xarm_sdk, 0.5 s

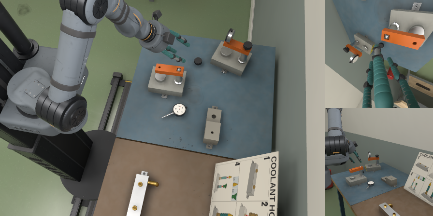R 464 341 177, 51 31 -80, -52 -63 -58, 58. Base. Camera 561 -326 1074, -12 41 -90, 98 20 -4
arm.set_servo_cartesian([464.2, 341.0, 177.2, -144.2, -9.1, -46.4])
arm.set_gripper_position(386)
base.move(0.0, 0.0, 0.0)

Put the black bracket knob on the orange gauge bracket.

arm.set_servo_cartesian([489.2, 377.4, 161.6, -155.2, -16.5, 3.8])
arm.set_gripper_position(420)
